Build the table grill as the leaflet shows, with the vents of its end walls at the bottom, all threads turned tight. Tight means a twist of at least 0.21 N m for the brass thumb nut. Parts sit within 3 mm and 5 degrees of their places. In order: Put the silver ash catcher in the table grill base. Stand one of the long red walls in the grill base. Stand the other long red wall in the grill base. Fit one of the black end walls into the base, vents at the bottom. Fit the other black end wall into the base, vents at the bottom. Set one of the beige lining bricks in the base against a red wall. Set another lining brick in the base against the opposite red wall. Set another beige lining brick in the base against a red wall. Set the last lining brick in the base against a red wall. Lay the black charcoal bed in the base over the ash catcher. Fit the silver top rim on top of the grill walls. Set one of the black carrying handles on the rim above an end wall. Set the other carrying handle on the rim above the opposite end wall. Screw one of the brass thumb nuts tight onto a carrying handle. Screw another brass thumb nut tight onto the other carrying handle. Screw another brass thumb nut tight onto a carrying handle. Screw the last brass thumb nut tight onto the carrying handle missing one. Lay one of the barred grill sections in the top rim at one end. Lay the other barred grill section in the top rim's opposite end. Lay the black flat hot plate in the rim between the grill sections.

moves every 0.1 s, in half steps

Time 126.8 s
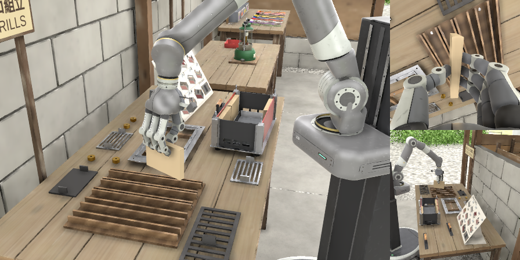C525 R484641522493600493433490427013t500481674i530517677m500518677r470518677e569514532

R603482579500536498500
R599480580500536498500
R596480586501536496500
R592478589501536496500
R585476594500538498500
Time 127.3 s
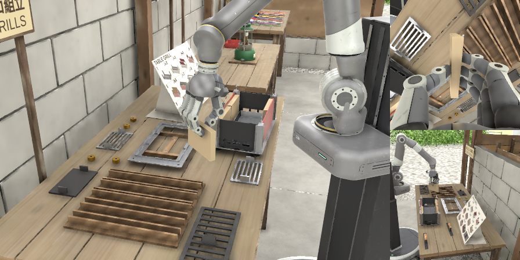C525 R511636546491600496412490454013t500481674i530517677m500518677r470518677e595507533

R579472599500538498500
R570468606502536498500
R561464611502534498500
R560462609501534496500
R564460609501534496500
